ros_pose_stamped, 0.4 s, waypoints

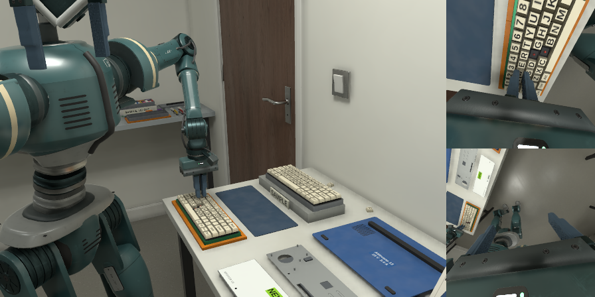R 330 -254 552, 0 0 -100, 0 -100 0, 110. L 160 369 48, -1 -1 -100, -70 -71 1, 8. Base. Camera 751 -693 599, -41 86 -32, 91 41 -6
right_pose: {position: {x: 0.3299, y: -0.2539, z: 0.5516}, orientation: {x: -1.000, y: 0.000, z: 0.000, w: 0.000}}
right_gripper: {position: 0.1100}
left_pose: {position: {x: 0.1599, y: 0.3690, z: 0.0479}, orientation: {x: 0.926, y: -0.378, z: -0.001, w: 0.004}}
left_gripper: {position: 0.0084}
base: {forward: 0.0000, left: 0.0000, turn_left: 0.000}

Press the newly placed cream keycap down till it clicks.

right_pose: {position: {x: 0.3298, y: -0.2539, z: 0.5513}, orientation: {x: -1.000, y: 0.000, z: 0.000, w: 0.000}}
left_pose: {position: {x: 0.1606, y: 0.3696, z: 0.0459}, orientation: {x: 0.926, y: -0.378, z: -0.001, w: 0.003}}
left_gripper: {position: 0.0065}
base: {forward: 0.0001, left: 0.0000, turn_left: 0.000}
